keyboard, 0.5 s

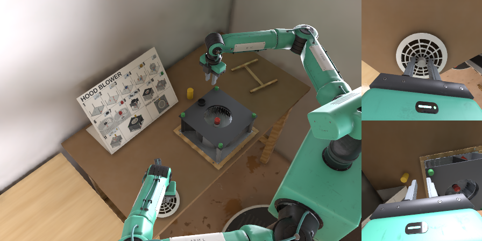R 135 1106 1012, 0 100 0, 71 0 -71, 26. L -75 1253 508, 0 100 0, 100 0 -4, 34. Base. Camera 1277, 0 81 58, 100 0 0

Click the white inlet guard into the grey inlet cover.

R> a69 f44 w33 z28 L> f1 x34
